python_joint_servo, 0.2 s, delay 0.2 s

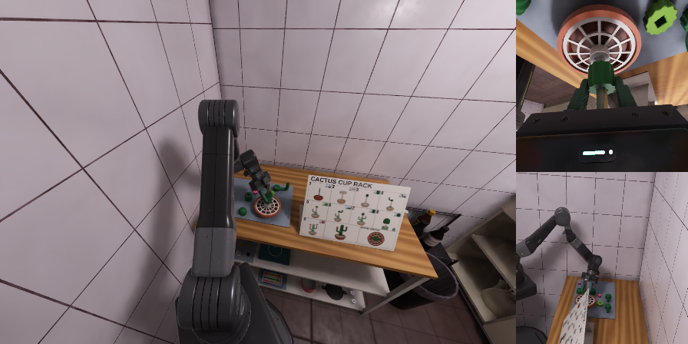R joints 27 57 83 -29 64 -35, 416 -356 869, -48 -23 -84, 44 -90 0, 40. Torso joints 491. Camera -92 -40 1542, 68 -35 -65, -45 -89 0
arm.servo_j([0.477, 0.994, 1.454, -0.501, 1.108, -0.607])
arm.gripper.move(0.040)
torso.move(0.491)

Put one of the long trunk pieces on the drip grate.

arm.servo_j([0.478, 1.031, 1.451, -0.509, 1.077, -0.589])
arm.gripper.move(0.060)
